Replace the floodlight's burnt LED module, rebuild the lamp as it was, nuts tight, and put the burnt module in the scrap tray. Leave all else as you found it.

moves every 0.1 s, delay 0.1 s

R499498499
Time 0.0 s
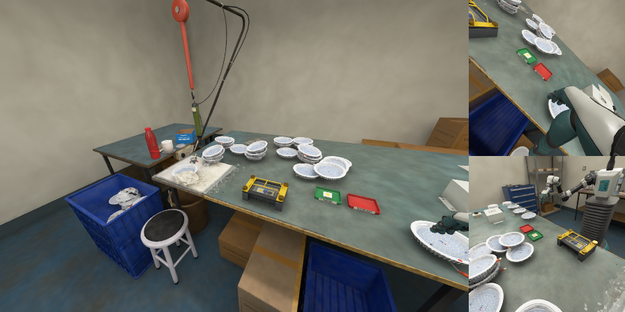C526 R634602312500600500530500595096t515488623i521606624m504606625r487607622l472604602e604605233 E517518

R499494499
R499486499e499489500
R498476499501500499500e496480501
R498469499e494473502
R498471499e494474504
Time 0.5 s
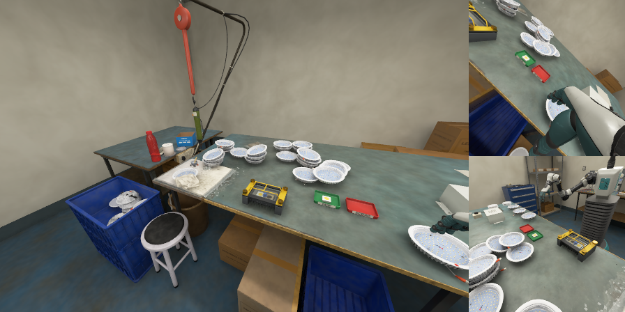C524 R635601316500600501530499595096t515488623i521606624m504606625r487607622l472604602e604607237 E517518

R499474500e495475504
R499478500e495477502
R499482500e495479500
R499488500499500500500e495482498
hold
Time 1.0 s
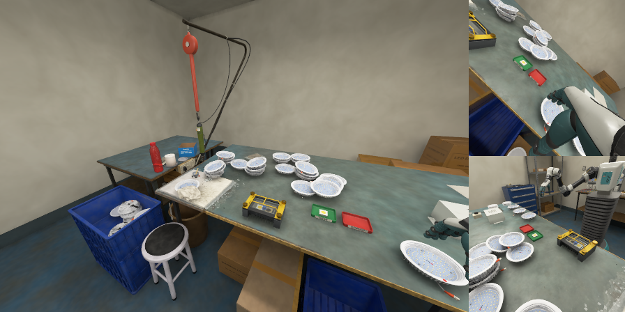C522 R637603320500600500530500595096t515488623i521606624m504606625r487607622l472604602e603607243 E517518

R498499500
hold
hold
hold
hold
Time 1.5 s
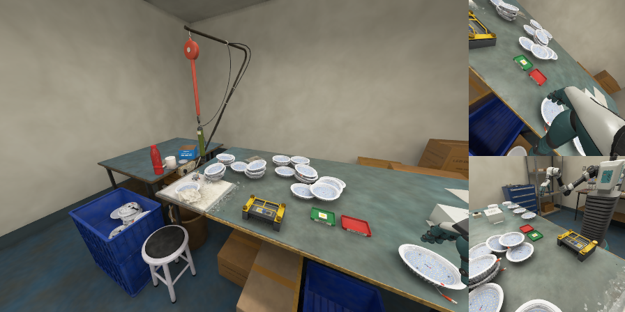C522 R637605321500600500530500595096t515488623i521606624m504606625r487607622l472604602e602607244 E517518

B502503501
B508510505
B515518509
R496498503500500500500 B521527513
B527534516
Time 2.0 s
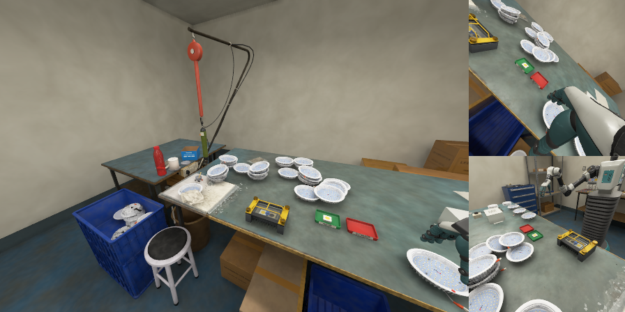C522 R636605321500600500530500595096t515488623i521606624m504606625r487607622l472604602e601608246 E517518

B533542520
B537547522
B540552524
B542555526
B544557527
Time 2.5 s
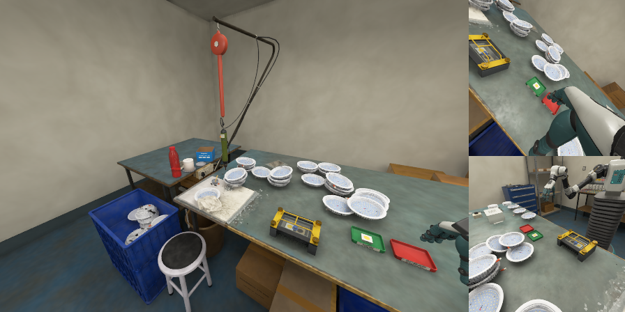C522 R637605321500600500530500595096t515488623i521606624m504606625r487607622l472604602e604607240 E517518

B544558528
B543556527
B541554526
B540551524
B536546522
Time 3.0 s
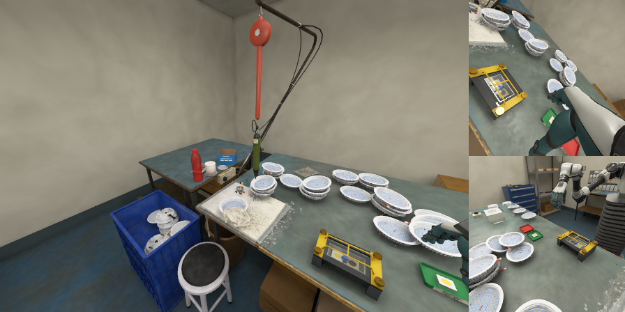C522 R637605320500600500530500595096t515488623i521606624m504606625r487607622l472604602e603607243 E517518

B532541519
B526534516
B520525512
B514517509
B507508504
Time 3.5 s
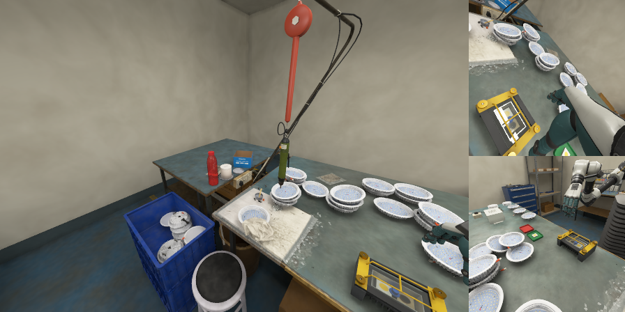C522 R638604320500600500530500595096t515488623i521606624m504606625r487607622l472604602e604607241 E517518

hold
hold
hold
hold
hold
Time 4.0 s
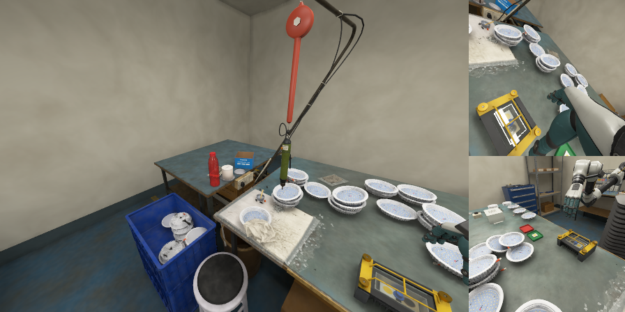C522 R637605321500600500530500595096t515488623i521606624m504606625r487607622l472604602e602607244 E517518

hold
hold
hold
hold
hold
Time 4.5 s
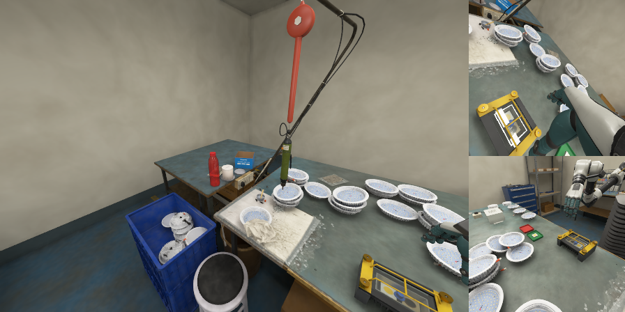C522 R637605321500600500530500595096t515488623i521606624m504606625r487607622l472604602e602607244 E517518

E496501
E479507
E450516
E415528
E383538
E361545
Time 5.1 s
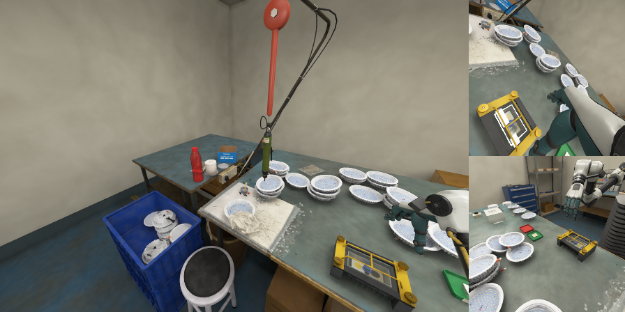C526 R614603348500600500509500600096t515488623i521606624m504606625r487607622l472604602e597606265 E505522

E350548
E355547
E373541
E402532
E440519
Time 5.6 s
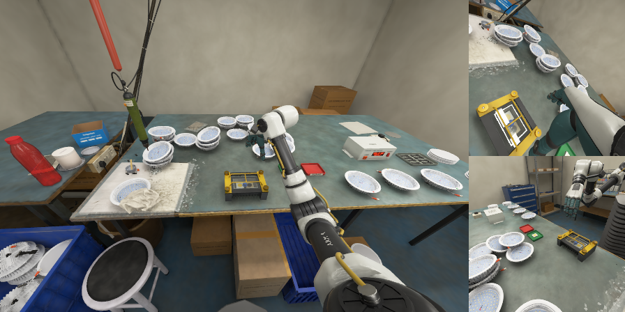C539 R506598396500600500442500581096t515488623i521606624m504606625r487607622l472604602e547601322 E464535

hold
hold
hold
hold
hold
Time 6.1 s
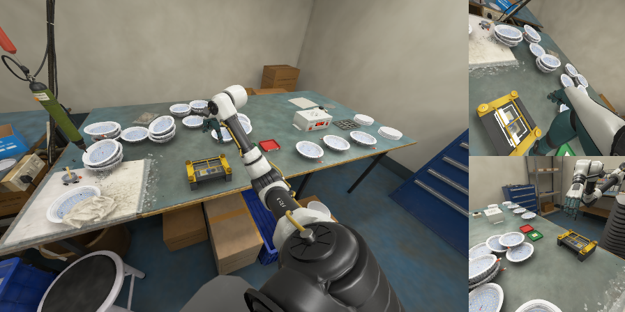C541 R480597396500600500430500571096t515488623i521606624m504606625r487607622l472604602e532600329 E455538

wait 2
Ri499500500m500493500r500499500
Ri497500500m500467494r500480501l501492504
Ri495500500m501444473r501448487l503463506
Ri495500500m502449457r502437457l507439486
Rm501472460r502458447l506446460
Rr502485460l505473455
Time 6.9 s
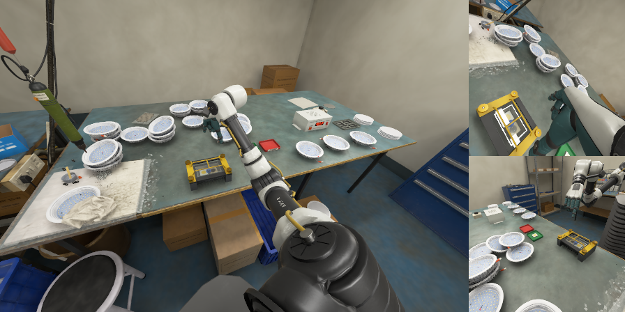C541 R480597396500600500430500571072t515488623i516605624m505545585r489541584l478543590e532600329 E455538

Rm501498492r501499487l501496473
Rm501499495r500500498l500500491
Rr500500498
Rm500500497r500500498l500500498
Rr500500498
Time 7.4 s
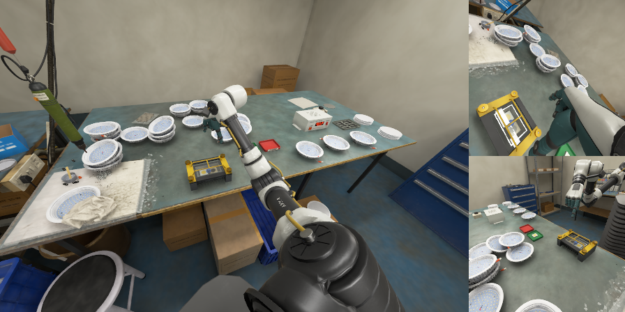C541 R480597396500600500430500571072t515488623i515605624m506544574r490540567l479539561e532600329 E455538

Rr500500498l500500498
Rl500500498
hold
R501499498500501500500t500508502i500486502
R503503497500505500500t500512502i500483502
R506508496500510500500t500511501i500485501
R509512494500515500500t500511500i500489500
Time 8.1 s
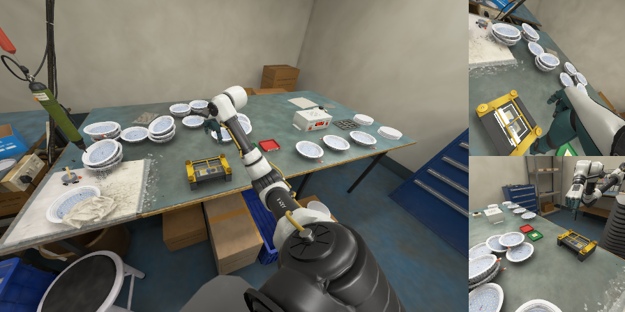C541 R482600395500600500437500578051t515500625i515588626m506544574r490540566l478539560e533602328 E455538

R511514494500518500500t500509500i500489500
R512515493501519500500t500510500i500489500
R511516493500519500500t500510500i500489500
R511516493500519500500t500509500i500495500
R512516494500519500500t500509500i500494500
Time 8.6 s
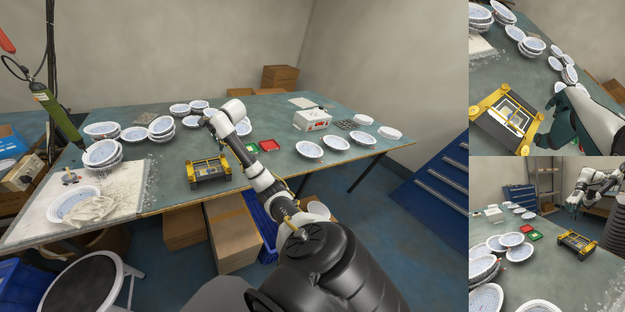C541 R488609393499600500466500594030t515514625i515574626m506543574r490540566l478539560e537609322 E455538

R512516494500519499500t500509500
R512516493500519499500t500500499i500496499
R511516493500519500500t501517496i502480495m500500498r500501498l501501498
R511517493500519500500t500502500i500498500m500500501r500501500l501500500
R512517494500520500500t501517496i502486496m500500499r500500499l500500499
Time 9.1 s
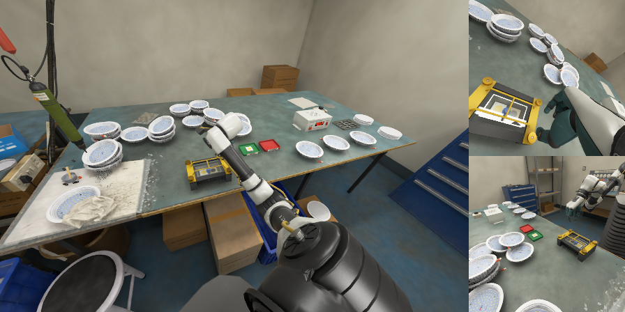C541 R493617390499600500496500600009t516527623i516560623m506543573r490541565l479539559e537615316 E455538

R512516494500519499500t500497501i499510502m500500501r500500501l500500501
R512516493500519499500
R510515493500518500500t499493502
R509513495500516500500
R507510496500512499500
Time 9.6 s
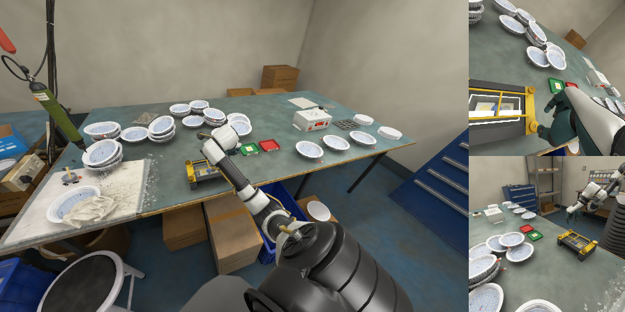C541 R499626388500600500529500596017t515524624i515570625m506543574r490540566l479539560e534620310 E455538

R505505497500507499500
R502501497500504500500
R501499498
hold
hold
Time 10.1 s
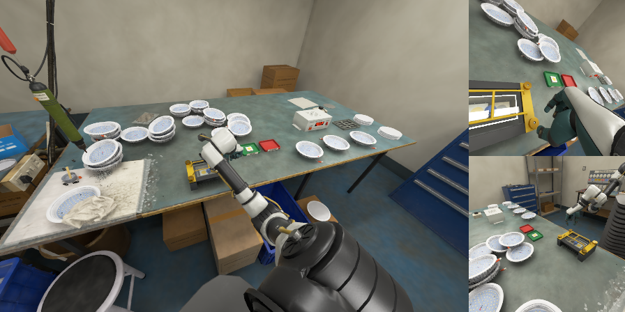C541 R500627387500600500534500594017t515524624i515570625m506543574r490540566l479539560e534621309 E455538

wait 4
R500497498
R500496498
hold
hold
hold
R498506498
R498514498500501500500
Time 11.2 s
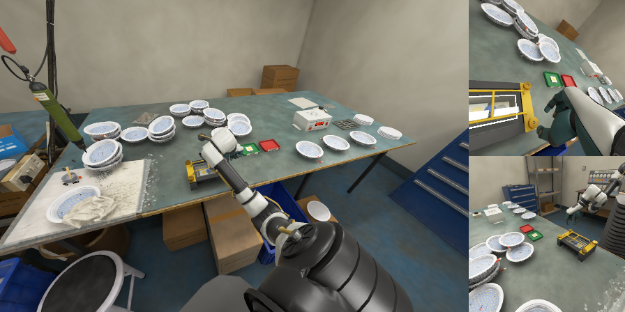C541 R500628387500600500534500594017t515524624i515570625m506543574r490540566l479539560e533621309 E455538

R498520498
R499520499
R500518499
R501515497
R505507489
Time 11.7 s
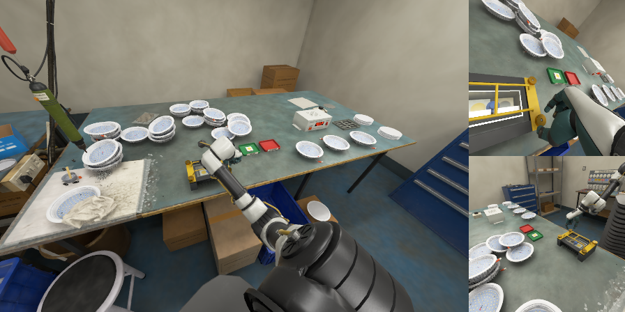C541 R499637387500600500535500594017t515524624i515570625m506543574r490540566l479539560e534624305 E455538

R507501482
R501498489
R490499500
R480498505i500494499
R477499505i501493499
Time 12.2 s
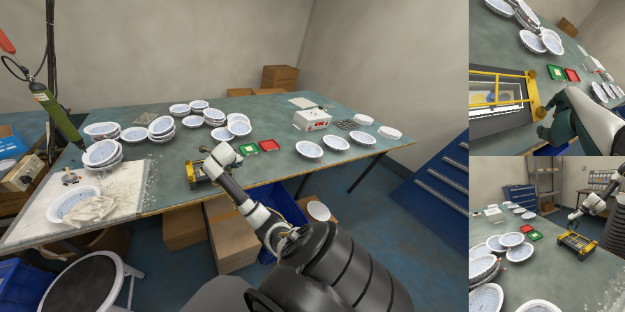C541 R499639384500600500535500594021t515524624i514576626m506543574r490540566l479539560e532625303 E455538

R488499514i502490499
R503499523i501490499
R515497516501500500500i500498500
R518498500i500502500
R520497492
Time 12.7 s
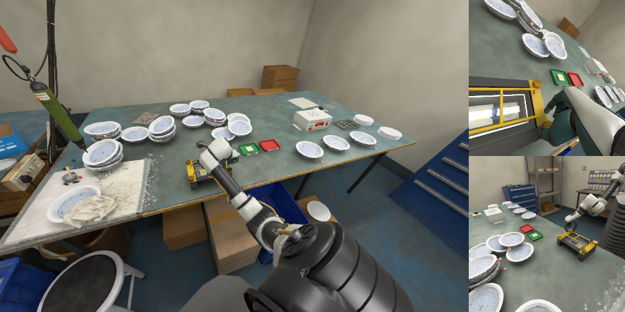C541 R499639390500600500535500594017t520523625i515568625m506543574r490540566l479539560e533623306 E455538

R520498491
R511499482t491504499
R498500475t493507499
R486499483t498503500
R481498499t501500500
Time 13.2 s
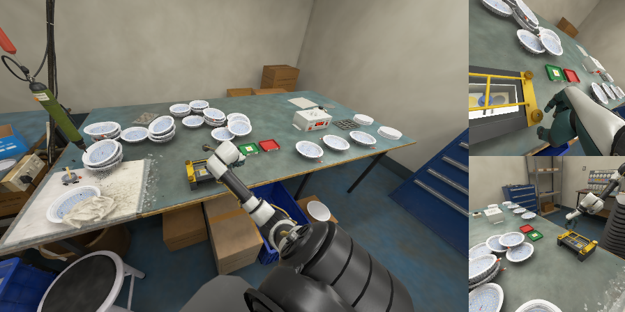C541 R502639383500600500535500594017t513524624i516569625m506543574r490540566l479539560e537625302 E455538

R478498505t502499500i500499500
R478499505i501495500
R488499514i501492500
R502498523i501492499
R524497514i500498500
